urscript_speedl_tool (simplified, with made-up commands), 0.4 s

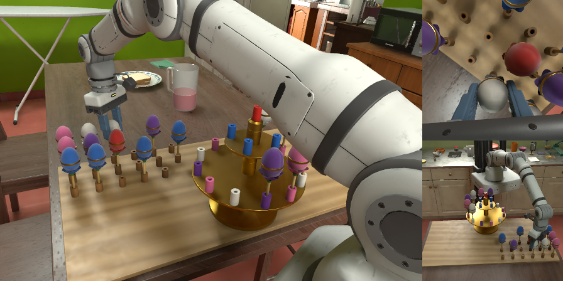R -242 419 759, 10 99 -4, -36 0 -93, 39. Base. Camera 535, 3 49 87, 100 -7 0

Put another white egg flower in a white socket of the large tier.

speedl(in_tool([-0.002, -0.001, -0.098, 0.00, 0.00, 0.00]), a=5)
rq_move(175)
set_base([0.000, 0.000, 0.000])
